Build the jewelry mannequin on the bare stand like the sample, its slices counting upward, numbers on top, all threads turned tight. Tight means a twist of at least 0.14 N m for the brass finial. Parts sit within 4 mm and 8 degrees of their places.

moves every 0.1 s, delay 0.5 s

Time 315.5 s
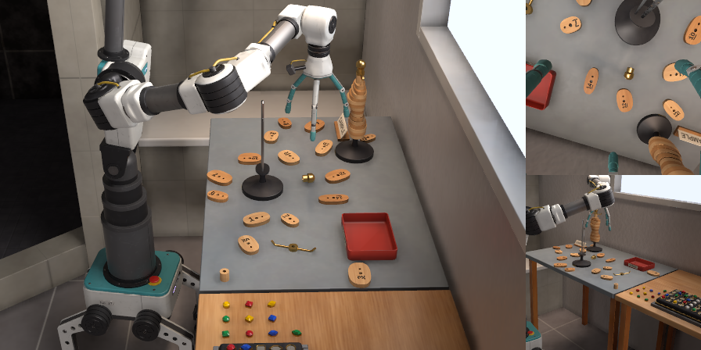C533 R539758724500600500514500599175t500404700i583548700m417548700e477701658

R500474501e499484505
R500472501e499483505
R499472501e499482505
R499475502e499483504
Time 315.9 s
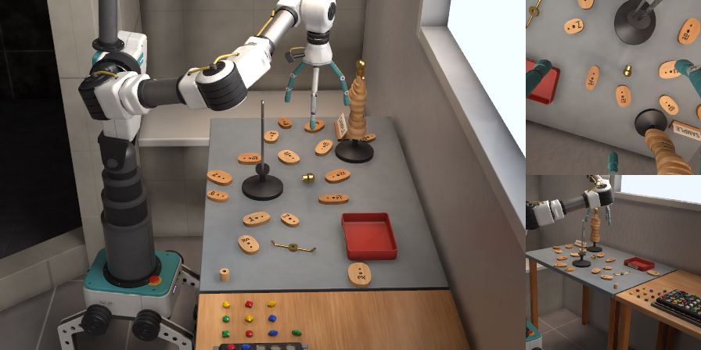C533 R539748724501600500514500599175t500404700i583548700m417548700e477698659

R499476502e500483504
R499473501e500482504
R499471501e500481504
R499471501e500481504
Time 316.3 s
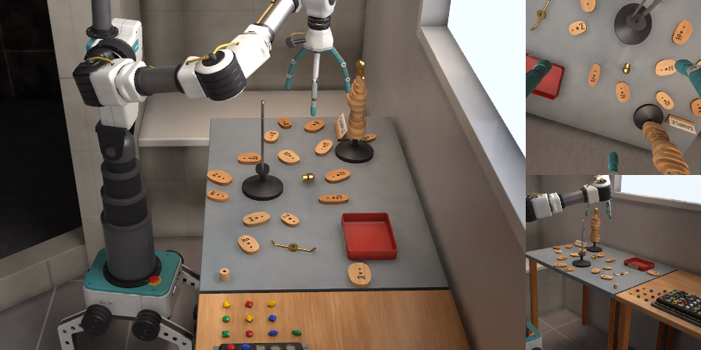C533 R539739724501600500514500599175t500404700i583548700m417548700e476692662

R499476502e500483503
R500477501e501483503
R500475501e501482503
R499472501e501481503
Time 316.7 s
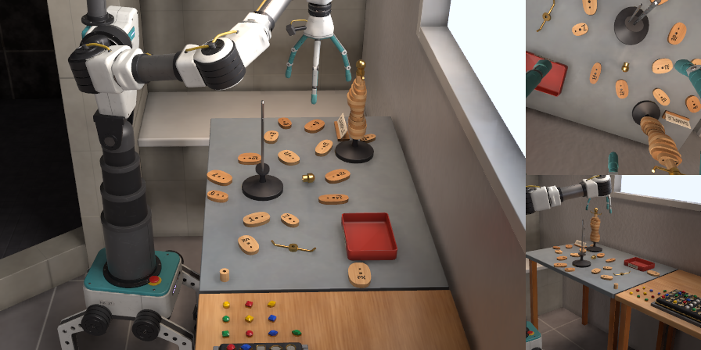C533 R539730724500600500514500599175t500404700i583548700m417548700e476686663

R499472502e502482504
R499473502e502483504
R499476501e502484503
R499477501e502485503
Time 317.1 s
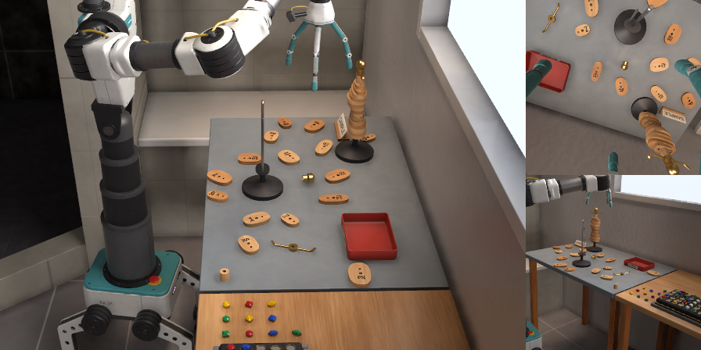C533 R539721724501600500514500599175t500404700i583548700m417548700e476679664

R499478501e503487503
R499479501e503488503
R499482502e503491503
R499488502e503496503
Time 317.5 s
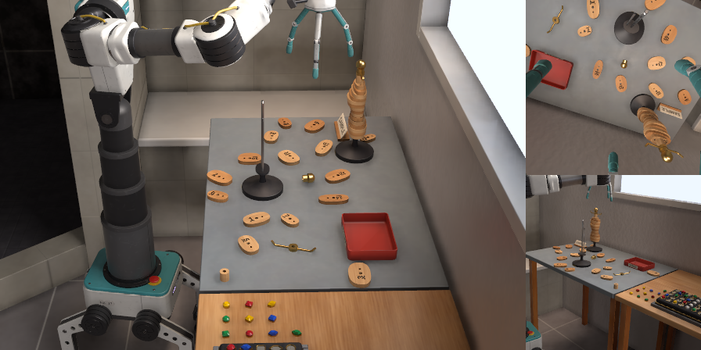C533 R539711724501600500514500599175t500404700i583548700m417548700e476672666

hold
hold
hold
hold
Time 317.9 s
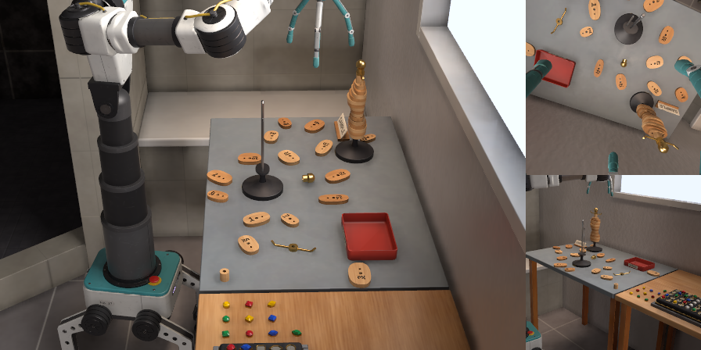C533 R539704724501600500514500599175t500404700i583548700m417548700e477667666

R499501501t500506500i495497500m505497500
R499505500t500512500i490494500m510494500e498497495
R500515498t500512500i490494500m510494500e497496492
R500524495t500511500i491495500m509495500e494495486
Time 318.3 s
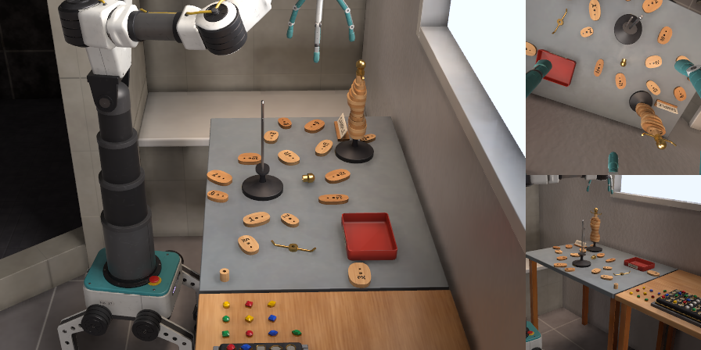C533 R539701724500600500514500599175t500404700i583548700m417548700e477667667

R500539493500500501500t500511500i490495500m510495500e491497482
R499551489t500511500i491495500m509495500e490502479
R497561485500498500500t500511500i491495500m509495500e490515477
R496563481500496500500t500511500i491494500m509494500
R493563476500493500500t500511500i491494500m509494500
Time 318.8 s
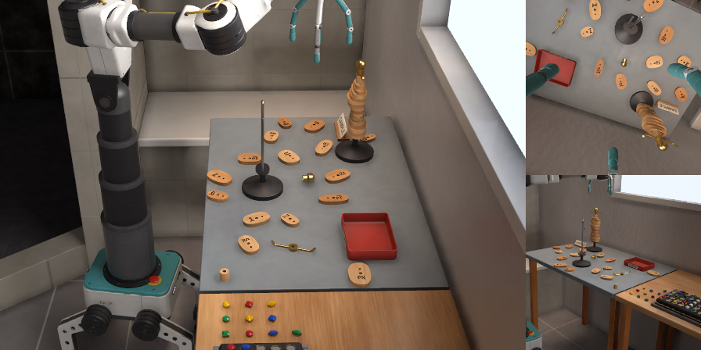C533 R540703724501600500514500599156t500416700i573542700m427542700e477666666

R489561471500491500500t500499500i500499500m500499500
R484557465500490500500t500509500i488493500m512493500
R480552459500489500500t500502500i498499500m502499500
R475546455500488500500t500504500i497499500m503499500e468521461
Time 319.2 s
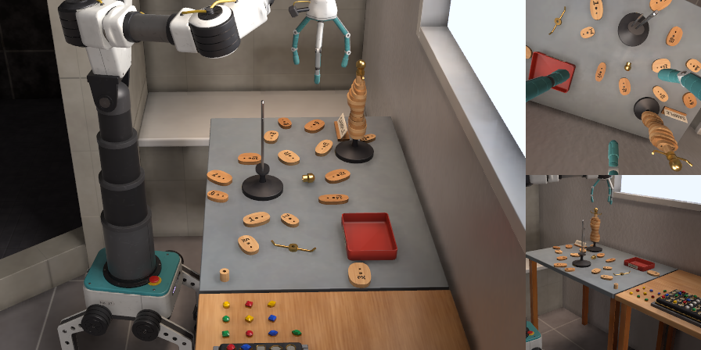C533 R540720720500600500514500599129t500430700i562536700m438536700e474667659

R471541452500488500500i501501500m499501500
R467537452500487500500t500501500
R463536454500487500500e456521462
R459538460500487500500e456520466
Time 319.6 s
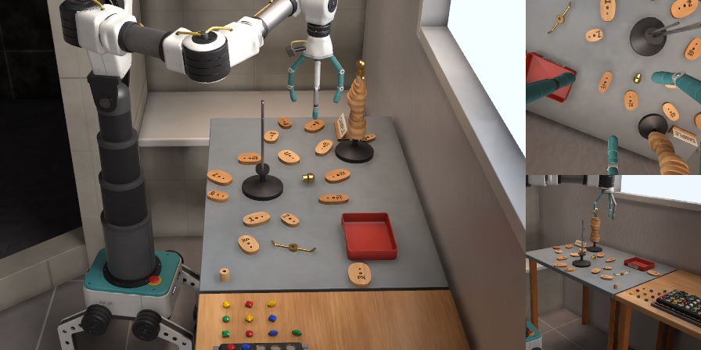C533 R537742710500600500504500600112t500438700i554531700m446531700e468678649

R456542468500488500500
R455547479499488500500
R458552489499488500500
R464558498500489500500
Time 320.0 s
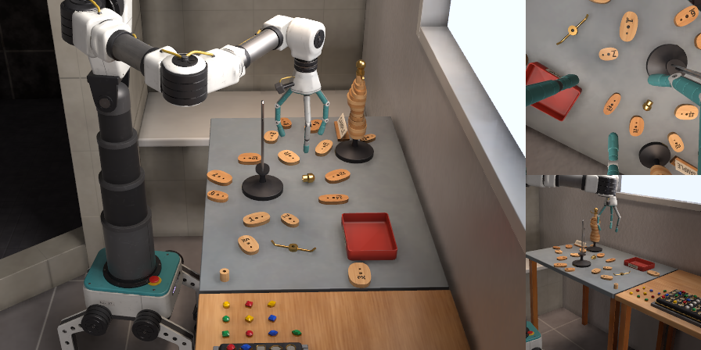C533 R527758693500600500489500599104t500442700i551529700m449529700e456685635

R471561502500490500500
R480558504500492500500
R487551504500493500500e496518503
R494537503500495500500
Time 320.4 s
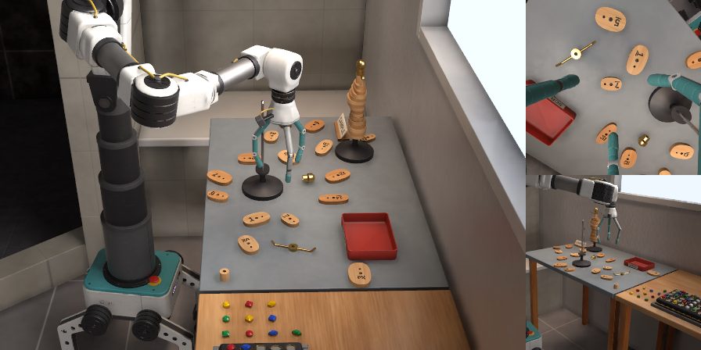C533 R513773680500600500474500597103t500442700i550529700m449529700e441692624

R497525502
R498512502
R499504501
R499500501
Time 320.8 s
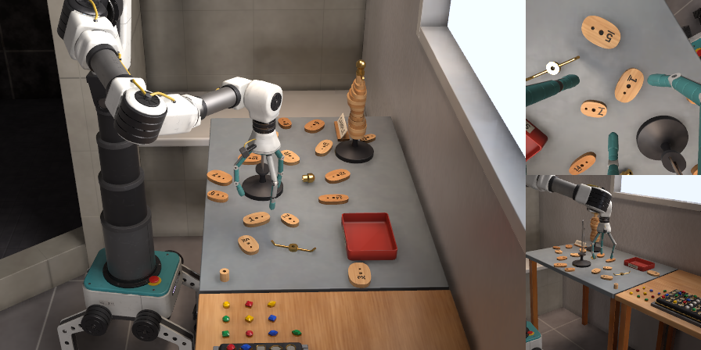C533 R502794680500600500462500592103t500442700i550529700m450529700e434700622

hold
hold
hold
hold
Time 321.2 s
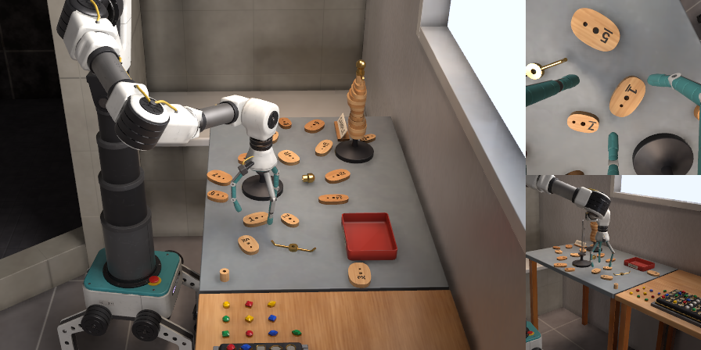C533 R501805680499600500458500591103t500442700i550529700m450529700e434704624

R499497502
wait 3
R499503502
R499509502
R499518503
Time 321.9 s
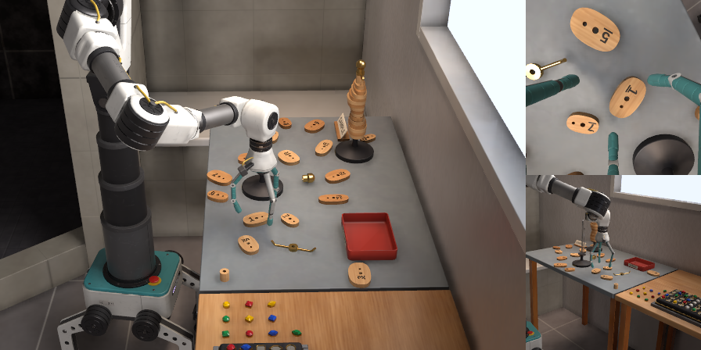C533 R500805680500600500458500591103t500442700i550529700m450529700e434704624

R500523502500501500500
R500522502
R500516501
R500509501
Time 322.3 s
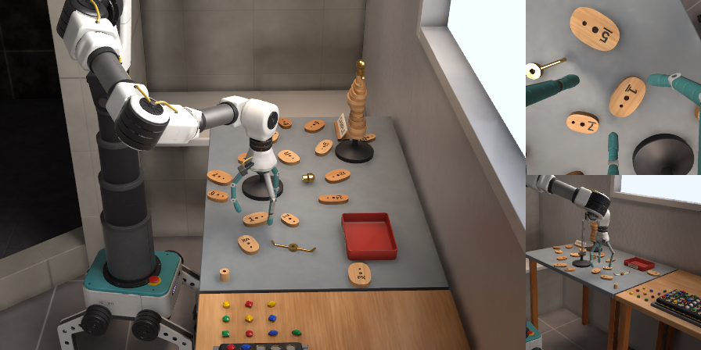C533 R500806680500600500458500591103t500442700i550529700m450529700e434704624

R499503501
hold
hold
hold
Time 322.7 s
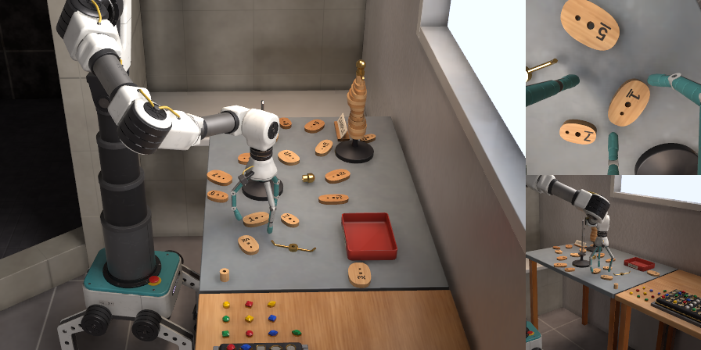C533 R501814681499600500459500591103t500442700i550529700m450529700e435708626

R499500501
hold
R500501501
R500501501
R499502501
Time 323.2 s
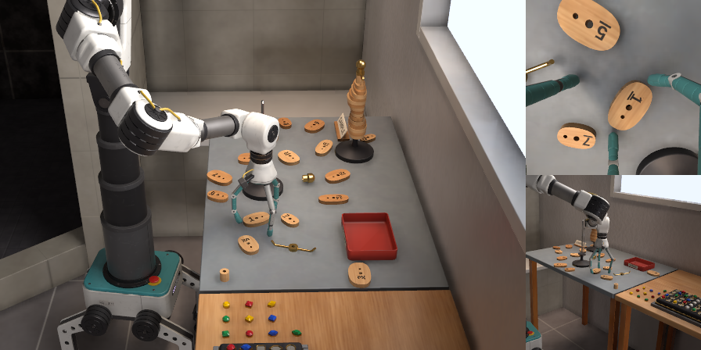C533 R501815681499600500459500591103t500442700i550529700m450529700e435709626

R499502501
R499502501
hold
R499502501
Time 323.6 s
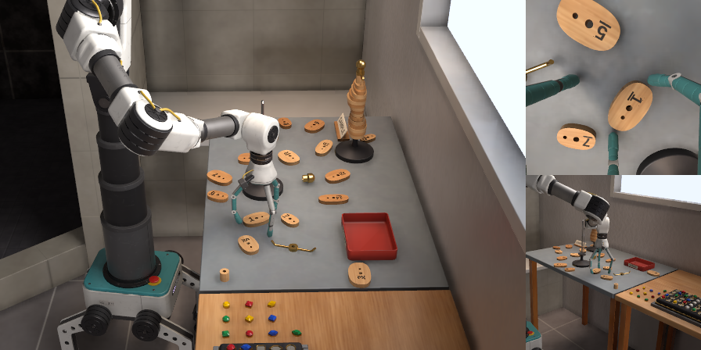C533 R501816681499600500459500591103t500442700i550529700m450529700e435709626

R499502501
R499499501
hold
hold
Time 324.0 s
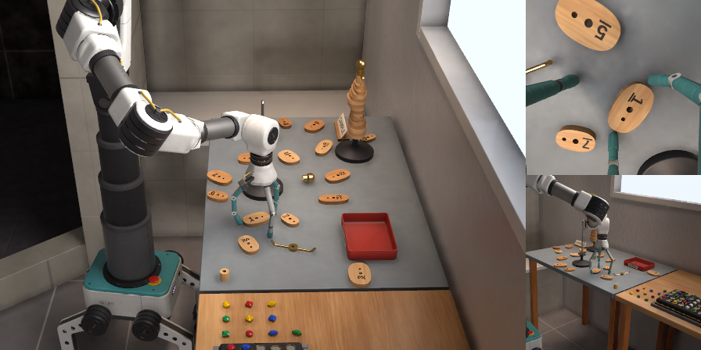C533 R501817681500600500459500591103t500442700i550529700m450529700e435710626

hold
hold
hold
R499498501m500500499
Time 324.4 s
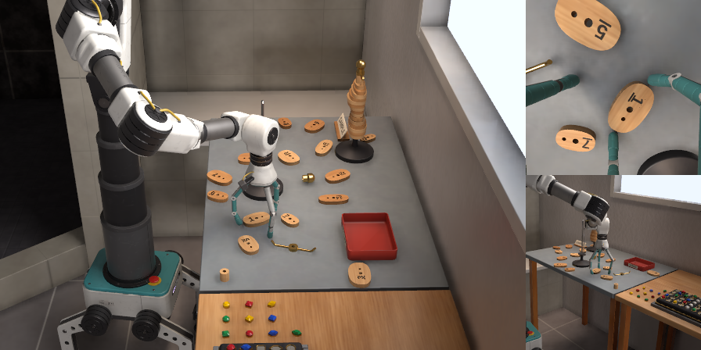C533 R501817681500600500459500591103t500442700i550529700m450529700e435710626

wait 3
Ri488493500m511494501
hold
hold
Ri492497499m509496500
Ri488497498m513495499
Ri484496498m518494498
R499498501i481497497m521494497
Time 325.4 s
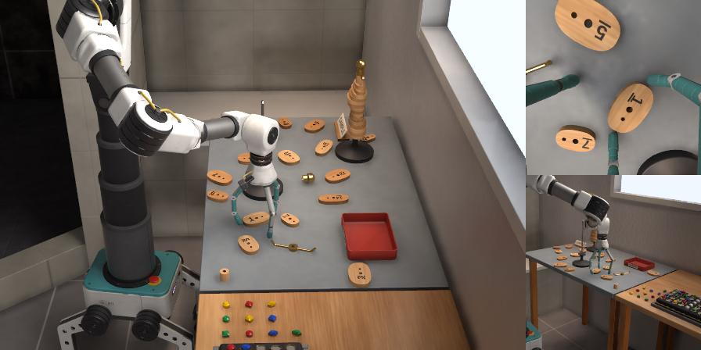C533 R501817681499600500459500591099t500442700i548527700m452527699e435710626

Ri478497497m524496497
Ri475498497m525498497
hold
hold
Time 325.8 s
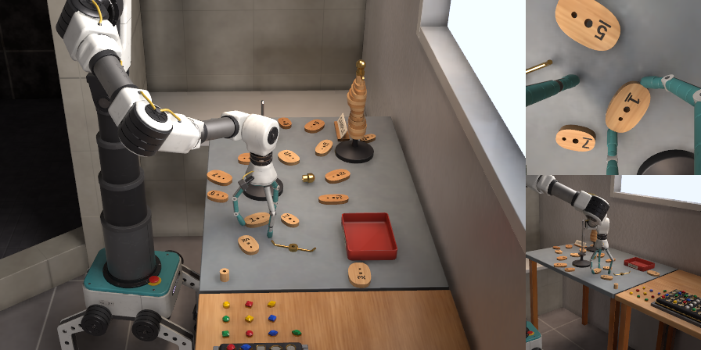C533 R501817681500600500459500591090t500442700i543522700m457522700e435710626

R500493501
R500485502500502499500
R501470503500508499500
R501457504499516500500
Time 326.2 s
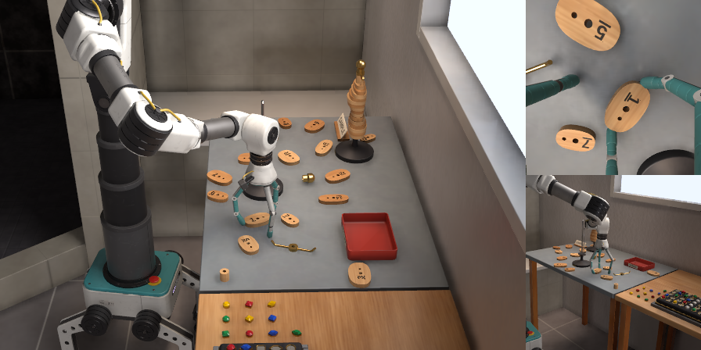C533 R501816681500600500459500591089t500442700i542523699m458522700e435710626

R502444506499526500500
R503438507500532501500
R503437509500536500500
R503440509500537500500e503481496
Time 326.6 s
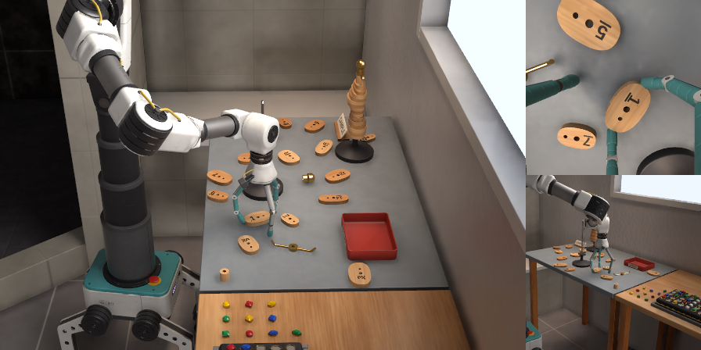C533 R501815681500600500459500591090t500442700i542523700m458522700e435709626

R502443510500538501500e506480498
R502446511500538501500
R502448513500538501500
R501449516500538500500
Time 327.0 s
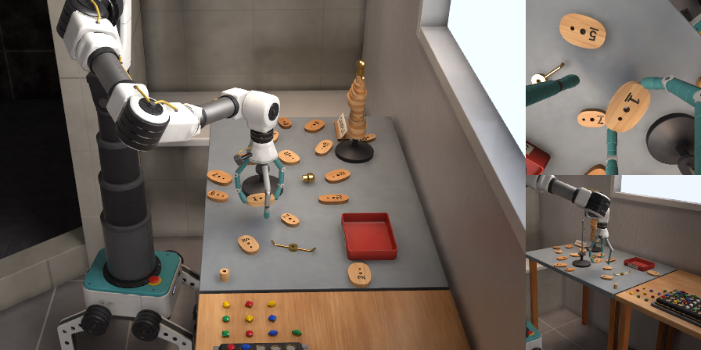C533 R502798682500600500485501599090t500442700i542523700m458522700e435704624

R501449518500538500500
R501451521500538500500
R501452526500538501500
R500454531500538501500e521484512
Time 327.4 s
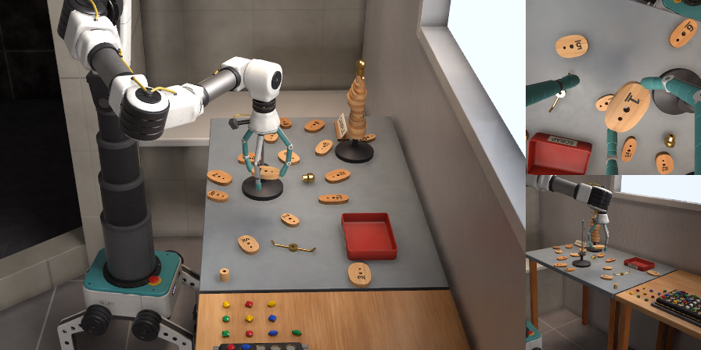C533 R503775686500600500536500593090t500442700i542523700m458522700e437696623

R499456539500538501500e527482518
R499459546500537500500e530483522
R498468550500533500500e531487525
R497477549500528500500
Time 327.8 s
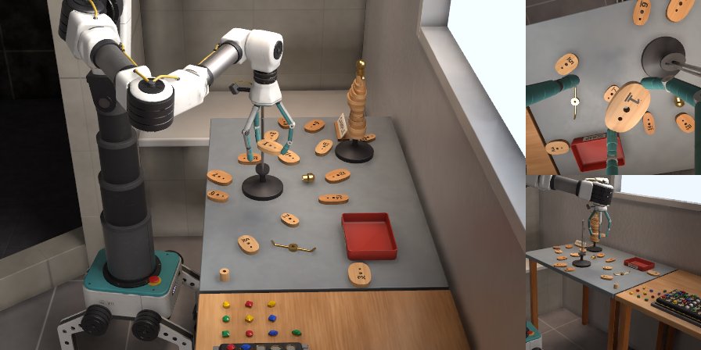C533 R504760691500600500570500572090t500442700i542523700m458522700e441692625

R496487540501521500500
R497494528501514500500
R497498515
hold
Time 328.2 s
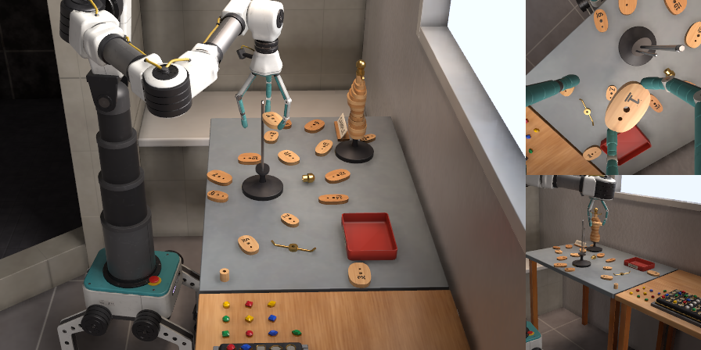C533 R504745703499600500594500533090t500442700i542523700m458522700e451686631

hold
hold
R499500501
hold
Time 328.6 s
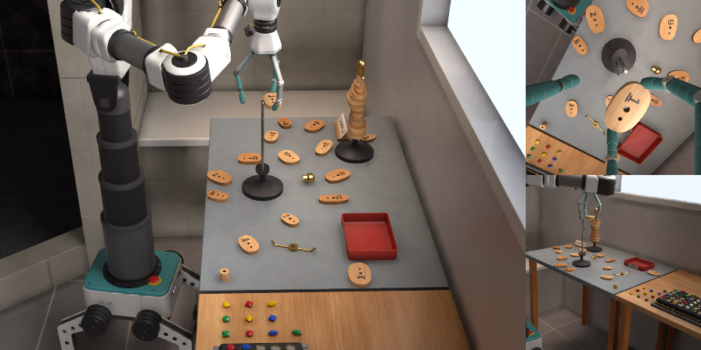C533 R503739718500600501600500505090t500442700i542523700m458522700e460684640

hold
hold
hold
hold
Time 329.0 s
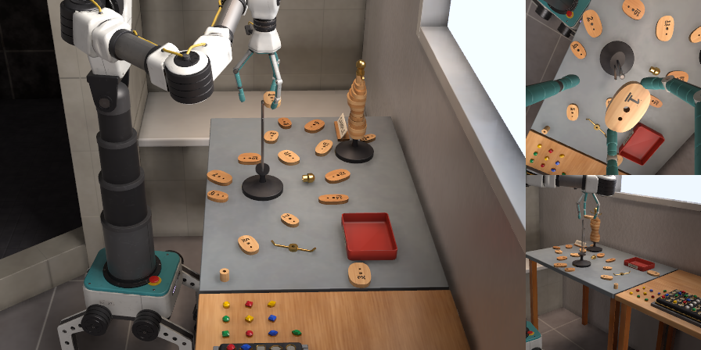C533 R503739719500600501600500504090t500442700i542523700m458522700e460684640

hold
R501499503
R502499505
R504499507
R504499507
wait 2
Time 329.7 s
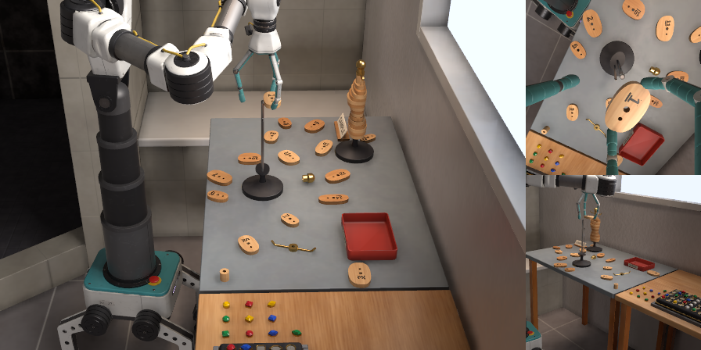C533 R503739719500600501600500504090t500442700i542523700m458522700e460684640

hold
R496500504
R491500507
R484502513500501500500
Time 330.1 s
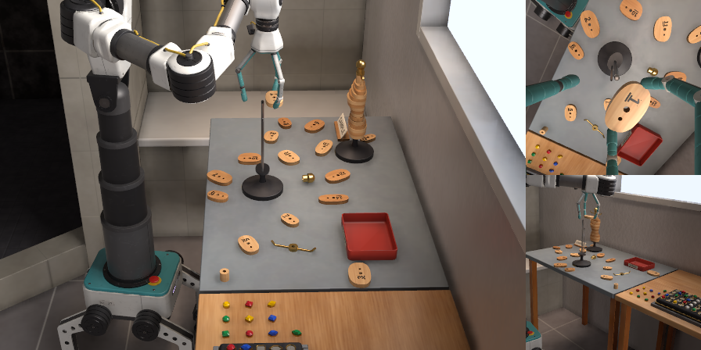C533 R505739721499600501600500504090t500442700i542523700m458522700e462684641

R479502516
R480502515500501501500
R484501512
hold
R495500504
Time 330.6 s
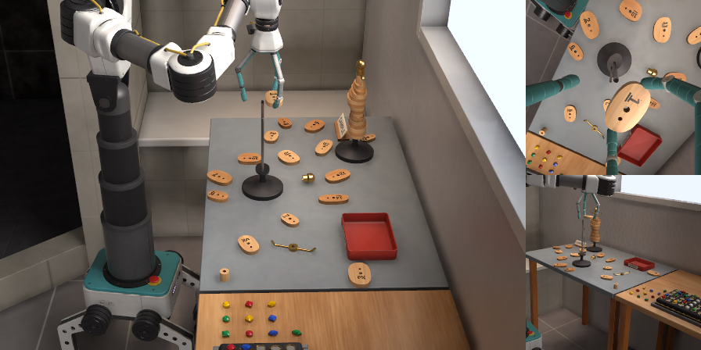C533 R503740722500600501600500504090t500442700i542523700m458522700e462685642

hold
hold
hold
hold
